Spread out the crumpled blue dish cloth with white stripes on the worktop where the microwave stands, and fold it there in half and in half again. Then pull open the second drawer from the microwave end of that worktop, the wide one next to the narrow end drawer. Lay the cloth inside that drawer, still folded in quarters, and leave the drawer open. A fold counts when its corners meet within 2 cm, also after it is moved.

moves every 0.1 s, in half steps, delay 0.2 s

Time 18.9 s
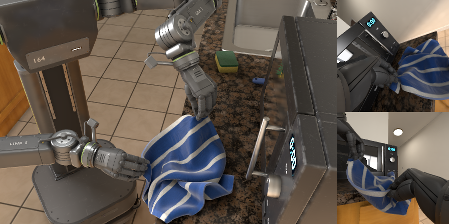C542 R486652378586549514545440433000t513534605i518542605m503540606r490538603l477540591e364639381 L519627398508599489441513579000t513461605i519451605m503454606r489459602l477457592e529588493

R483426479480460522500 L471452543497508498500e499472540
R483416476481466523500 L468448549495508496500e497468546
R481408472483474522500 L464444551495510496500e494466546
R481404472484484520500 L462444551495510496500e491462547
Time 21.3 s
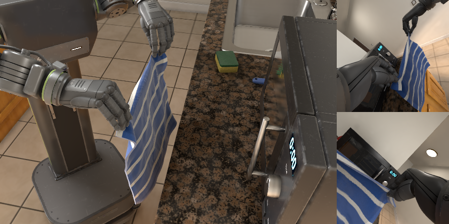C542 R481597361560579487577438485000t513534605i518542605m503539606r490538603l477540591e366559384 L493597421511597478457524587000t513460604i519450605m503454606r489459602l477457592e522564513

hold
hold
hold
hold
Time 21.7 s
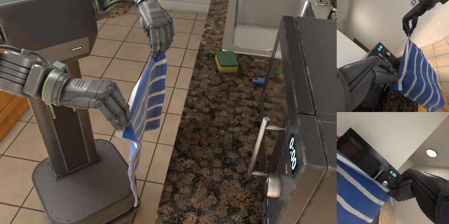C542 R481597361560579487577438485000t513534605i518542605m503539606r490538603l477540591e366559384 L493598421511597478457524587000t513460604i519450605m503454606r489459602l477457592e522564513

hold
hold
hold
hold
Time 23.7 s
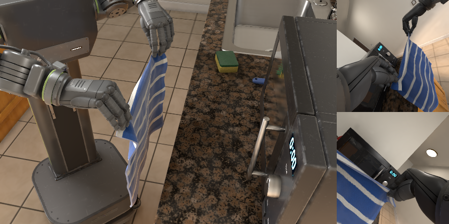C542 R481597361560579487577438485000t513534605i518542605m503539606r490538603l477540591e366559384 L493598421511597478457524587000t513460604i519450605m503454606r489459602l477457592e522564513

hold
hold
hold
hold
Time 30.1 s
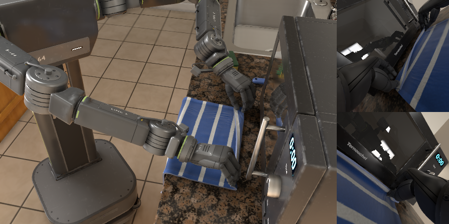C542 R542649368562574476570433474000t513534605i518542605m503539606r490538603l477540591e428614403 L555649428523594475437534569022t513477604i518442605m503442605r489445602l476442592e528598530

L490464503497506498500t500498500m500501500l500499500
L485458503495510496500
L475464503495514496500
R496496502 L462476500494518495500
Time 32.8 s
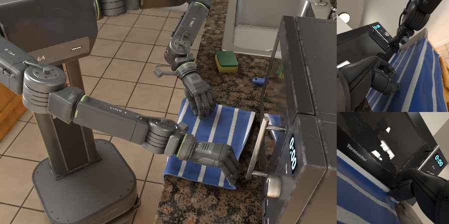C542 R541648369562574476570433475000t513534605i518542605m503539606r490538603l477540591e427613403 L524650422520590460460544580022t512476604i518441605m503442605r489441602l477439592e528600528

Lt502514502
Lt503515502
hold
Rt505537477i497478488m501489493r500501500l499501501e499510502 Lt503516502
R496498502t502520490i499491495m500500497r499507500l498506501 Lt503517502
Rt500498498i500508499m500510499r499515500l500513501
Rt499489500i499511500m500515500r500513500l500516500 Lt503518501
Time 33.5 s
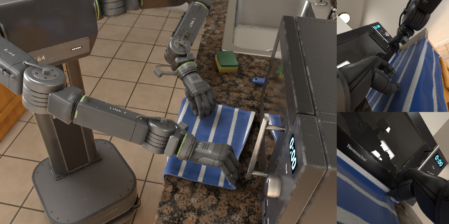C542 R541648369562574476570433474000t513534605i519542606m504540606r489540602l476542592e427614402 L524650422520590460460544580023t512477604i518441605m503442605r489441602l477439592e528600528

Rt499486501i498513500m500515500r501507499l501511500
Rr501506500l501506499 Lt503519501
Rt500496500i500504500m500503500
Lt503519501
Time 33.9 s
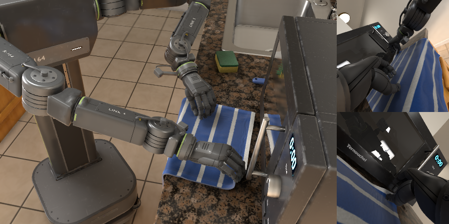C542 R541648369562574476570433474021t512523605i518556605m503556605r490553602l477557592e427614402 L524650422520590460460545580024t512478604i518441605m503442605r489441602l477439592e528600528

R498498503t500501500i500499500m500499500 Lt503520501
R498496503m500499500
R498492506 Lt503520501
R499488507
R498480509t500497500i500503500m500503500r500503500l500503500e499490494 Lt503520501
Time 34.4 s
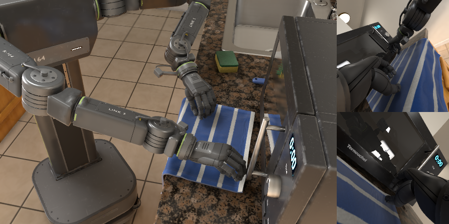C542 R541648369562574476570433475021t512523605i518556605m503556605r490556602l477558591e427614402 L524650422520590460460545580025t513479604i518441605m503442605r489441602l477439592e528600528

R498472509502500501500e496482492
R496462512502500504500t500498500e496466486
R493456512504498508500e498448486 Lt502520501
R486460517506496512500e489442481
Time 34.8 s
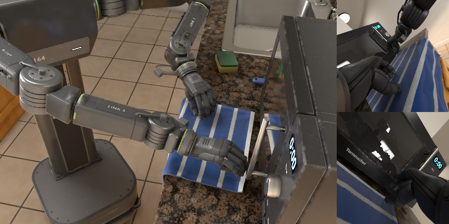C542 R541644370562575476570434474026t512520605i518559605m503559605r490559602l477560591e426611400 L524650422520590460460545580025t513479604i518441605m503442605r489441602l477439592e528600528

R474472520506496515500e481442472
R452490528506494518500e458456453 Lt502521501
R423506538506492518500e430472431
R400516545506490518500
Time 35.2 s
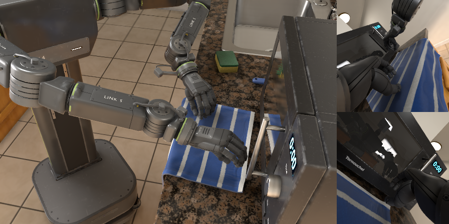C542 R539639373558579479574438474026t512520605i518559605m503559605r490559602l477560591e424604398 L524650422520590460460545580025t513479604i518441605m503442605r489441602l477439592e528600528

R384522548506490518500
R393526545506490515500
R416530535 Lt502520501
R444534522502496507500
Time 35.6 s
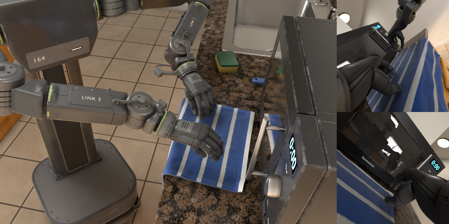C542 R523643380550585484581447476026t512520605i518559605m503559605r490559602l477560591e409600384 L524650422520590460460545580026t513479604i518441605m503442605r489441602l477439592e528600528

R466540511
R481538505
R488530503
R494520501
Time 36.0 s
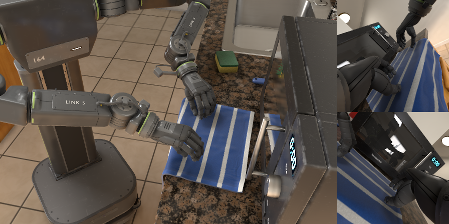C542 R516648383548586486583450477026t512520605i518559605m503559605r490559602l477560591e403603381 L524650422520590460460545580026t513480604i518441605m503442605r489441602l477439592e528600528

Lt501520501
R506508499 L504510501t501519501
R515506497t500495501 L514510498502498501500
R526506493t500494501 L527512496502496501500t501519501
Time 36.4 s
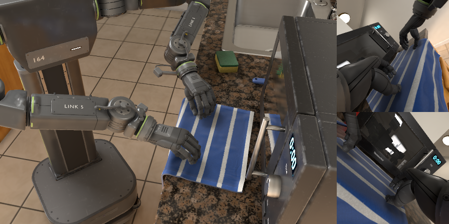C542 R515650383548587486583450477022t512524604i518559605m503559605r490559602l477560591e403604381 L524650422520590460460545580026t513480604i518441605m503442605r489441602l477439592e528600528

R539504490t501493501 L539512493500492500500t500518501
R553506488t501492501 L552514490500490500500
R567506484t501492501e564496541 L564516487500488500500t494514500
R579508484t501492502e574500554 L571516485500488500500t491512500e502494481
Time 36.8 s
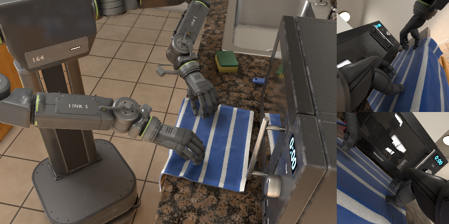C542 R518650382548587486583450477023t512523604i518559605m503559605r490559602l477560591e406604382 L527649422520590461458544580030t519484605i518441605m503442605r489441602l477439592e528600528

R590508480e583510569 L574516485500488497500t489511500
R582508484t500491502e577516570 L566516488500490497500t488509500
R558508488e553516552 L547516492500492497500t488509500
Rt500490501e532514531 Lt489508499
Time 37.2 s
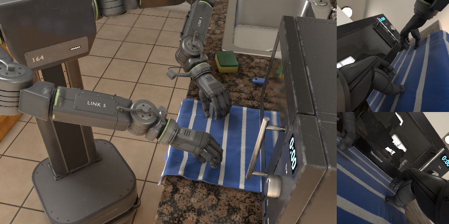C542 R531650380548587486584451477023t513523604i518559605m503559605r490559602l477560591e419604392 L537649419522590462453543577030t517484605i518441605m503442605r489441602l477439592e529599525

Rt500489501 Lt490508499
hold
Rt500490501 Lt494509500
Lt496509501
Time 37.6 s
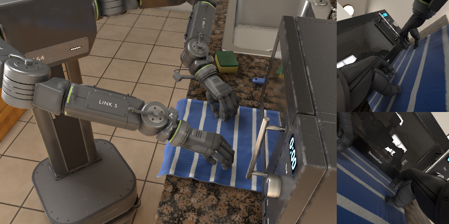C542 R534650379548587486584450477025t513521604i518559605m503559605r490559602l477560591e422604395 L540650419523590463452544576027t510481604i518441605m503442605r489441602l477439592e529599524

Rt500490501 Lt497509501
Lt498509501
Lt499509501
hold
R504500498t500484501i500506500m500506500r500506500l500506500 L503500500t500516501i500494501m500493501r500494500l500494500
R504480498t501478500i500510500m500510500r500510500l500508500e497494498 L503480500t500522500i500490500m500490500r500490500l501492500
R503462500t501476500e493490492 L503464500t501523499m500491500
R499454502t500478499l500504500e495488491 L499454502t501522499l500495500
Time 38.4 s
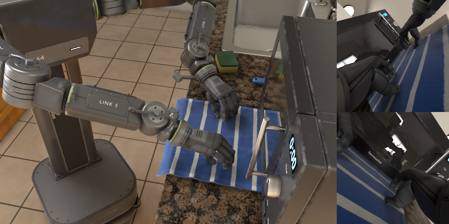C542 R535650379548587486584450477028t513520604i518560605m503560605r490560602l477562592e423604396 L540650419523590463452544576028t510480604i518440605m503440605r489440602l477438592e529599524

R489458501500498497500t499486498l500503500e480496484 L491456508497502498500t500513498i500499500m500499500r500499500
R472470500499496494500t499495499i500504500m500504500r500505500l500505500e468514469 L478468515493508497500t501502499i500496500m500496500r500496500l500494500
R453486498499492489500t499507500i500504500e446536452 L463484527485518496500t501493500m500496500r500496500
R431496493497490485500t499510501 L447496537479526494500t501491501
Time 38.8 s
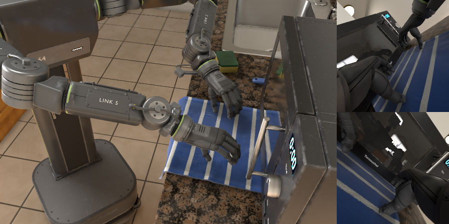C542 R535644379548587486583450477061t513496604i518569605m503569605r490569602l477570592e420603393 L541644419523590462452544576060t511504604i518431605m503432605r489431602l477429592e528598528

R414500493496486479500 L434502550475534493500
R404500492496486476500t500505500 L425502555472538493500
R398500493496484473500 L421502560471538492500
R395502493496484473500t500501500 L421504560469538491500
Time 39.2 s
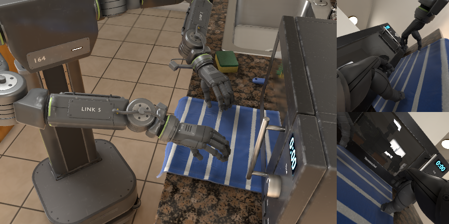C542 R527643378554583488581445481056t513504604i518572605m503572605r490573602l477573592e410608385 L534643423521585452462552576055t512496604i518428605m503428605r489427602l477425592e526601535

R397506492496484473500 L423506561469538491500
R398506493496486473500 L423508564471538492500e440538578
R403508494496486473500 L423510564472536493500e429558579
R408510496497488472500 L430512562475530493500e425564571
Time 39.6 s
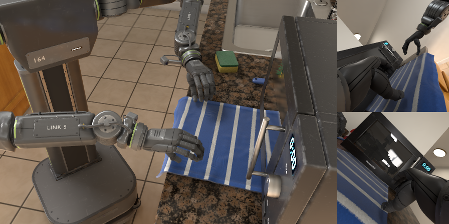C542 R510643377567574491573432490054t513506604i518572605m503572605r490573602l477573592e387623377 L521642433513573433482568571054t512495604i518428605m503428605r489427602l477425592e516607552

R417514498497488472500 L437516557478522493500e440540552
R432522499498492473500 L447524550479512494500e463510534
R444532499497494475500 L458532543481504495500e483488522
R456546501497496478500 L467542538481496498500e503480502
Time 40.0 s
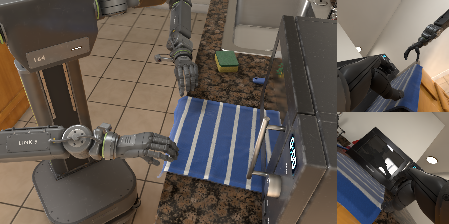C542 R497644376578563494563422495054t513506604i518572605m503572605r490573602l477573592e373636380 L511644442506562422496578562054t512495604i518428605m503428605r489427602l477425592e506614562

R465558503499498479500 L477552535483488499500e530468478
R473570502498500480500 L488562531483478499500e565460442
R480570502499502482500 L496566527487474500500e579466417
R487554500 L501550518492478501500e566480424
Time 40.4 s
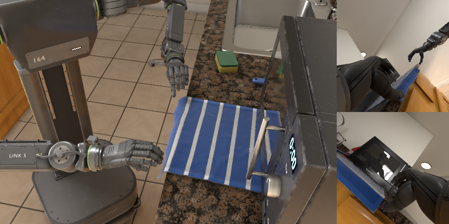C542 R491650376585553495553415498054t513506604i518572605m503572605r490573602l477573592e368650389 L506650448509554416496584554054t512495604i518428605m503428605r489427602l477425592e508610560

hold
L499512504
R496504502 L498504503500496500500
hold
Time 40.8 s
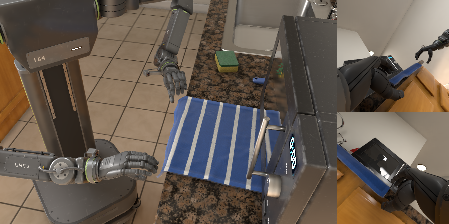C542 R489658376588547495547412497054t513506604i518572605m503572605r490573602l477573592e368657395 L507657450517550415490587549054t512495604i518428605m503428605r489427602l477425592e516607552

hold
hold
R522498507t500497500i500503500m500504500r500503500l500504499 L506498489
R546498513t500495500i500505500m500505500r500505500l500505499 L513498480
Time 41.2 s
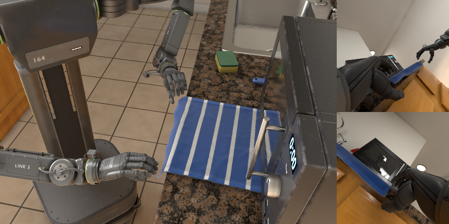C542 R489658376588547494547412497054t513506604i518572605m503572605r490573602l477573592e368657395 L507658450518550415489587549054t512495604i518428605m503428605r489427602l477425592e517607551

R560498517 L521498473
R561498513l500502499 L522498472
R551498507 L520498472
R539496503 L516498474
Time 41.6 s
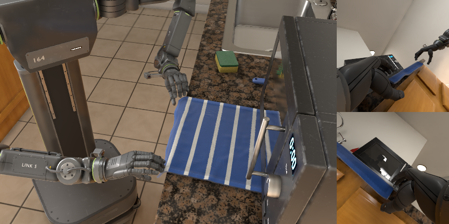C542 R496659378588547495547412497063t513502604i518577605m503577605r490578602l477579590e375657396 L509658448518550415489587549054t512495604i518428605m503428605r489427602l477425592e519607548

R528498500 L512498479
R520496498t500503500i500498500m500497500r500498500l500497501 L509498482t500497500i500503500m500503500r500503500l500502500
R511494496t500509500i500492500m500492500r500492500l500492500 L507496488t500491500i500509500m500508500r500509500l500507500
R503488500t500512500i500488500m500488500r500489500l500489500 L503492490t500488500i500513500m500512500r500512500l500511500
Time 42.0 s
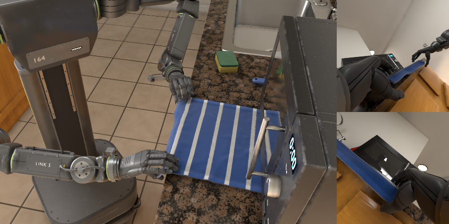C542 R502658378588547495547412497063t513501604i518577605m503577605r490578602l477576591e381657397 L512658444518550415489587549054t512494604i518428605m503428605r489427602l477425592e521607545

R494482501t500512500i500489500m500488500r500489500l499491499 L499486492t500488500i500512500m500512500r500512500l499510500
R492476501t500501500i500499500m500499500l499499500 L496482492t500489500i500512500m500512500r500512500l500510500
R489472501t500512498i500495499m500498499r500494500l500499500 L495482493t500490500i500504500m500505500r500505500l500509500
R489474501t500513498i500495499m500498499r500495500l500498500 L495482493t500497500i500505500m500506500r500505500l500504500
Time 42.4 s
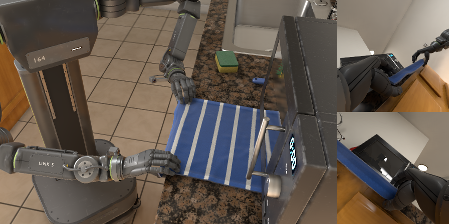C542 R503657378588547494547412497042t513511605i518565605m503564605r490566602l477564592e381656396 L513656442518550415489587548029t512482604i518441605m503440605r489440602l477437592e521607544

R486480502t501512498 L497484495t500496500l500503500
R485484503t501511499i500495500m500495500r500496500l500496500 L495486496t501487496i499508498m500505498r500506500l500506500
R482488503t501510499i500495500m500495500r500496500l500496500 L498490499t503471487i499516494m500509496r500506500l500507500
R479492504t500509498i500494499m500495499r500496500l500496500 Lt504468483i499518492m500510496r500506500l500506500
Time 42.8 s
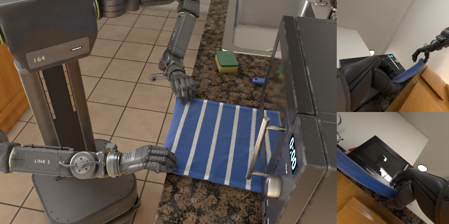C542 R502653378588547494547412497028t513522603i518561605m503563604r490561602l477563592e379654394 L513654441518550415489587549016t512475605i518447605m503447605r489447602l477444592e520607545

R479494504t499495502i500500501m500499501l500498500 Lt499509503i501495502m500498502r500498500l500498500
R481494505t499497502i500498501m500497501r500494500l500495500 L498498503t500500501i501501500m500498501r500501500l500501500
R483496502i500498501m500497501 Lt502491497i501507498m501502500r500502500l500503500
R485500503t500502501i500495500m500495500 L498500506t502490496r500504500
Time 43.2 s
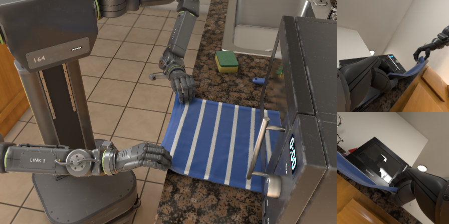C542 R499652379588547494547412497016t514529602i518556604m503558604r490557602l477559592e377654394 L513653441518550415489587549000t513464601i516451604m503452604r489452602l477450592e520607546

R488504503t500502500i500498500m500499500r500498500l500497500 L498500506t501495499i500504500m500502500
R488506503t501518494i500490497m500495498r500497500l500496500 L497502507t500498500i499503500r500502500l500502499
R489508501t499501500i500499500m500498500r500500499l501500500 L498502509t500500501i499502500e503498500
R490510500t500506498i500496499m500498499r500497500l501497500 L498504509r500502500l500502500e503496500
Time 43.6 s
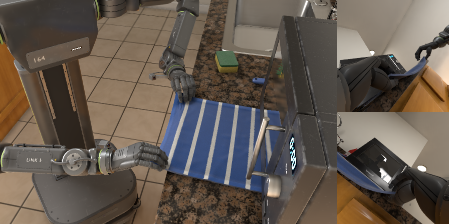C542 R497652379588547494547412497015t513526605i518553605m503554605r490552602l476554592e375655394 L513653441518550415489587549000t513465602i518452604m504452604r489454602l477453592e520607546

Rt501512495i499492498m500496499r500497500l500497500 L498502509t500501500e503498500
Rt502516493m500495498l500496500 L498502506t500501500m500501500r501503499e503500500
Rt501509497i500495498m500497500 Lt500501500i500501500e500500500
Rt502510496i500493497m500498500r500498500l500498500 Lt500498500i500502500
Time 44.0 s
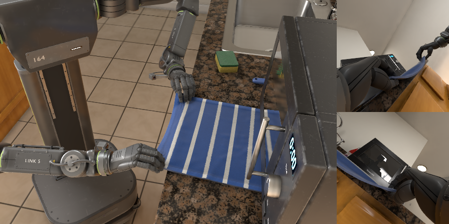C542 R496654379588547494547412497002t513535602i517548604m503551604r490549602l477551592e374655394 L513654442518550415489587549002t513466603i517452605m503452605r489454603l476455592e520606547

Rt503522488i499485493m501495498r500498500 Lt502485494i500509497m500505498r501504498
Rt505530480i499479490m501492496 Lt504472485i499516492m501509496r501506497
Rm501492496l500499500 Lt506465476i499521488m501512494r501507497l500501500
Rt506530480r500499500
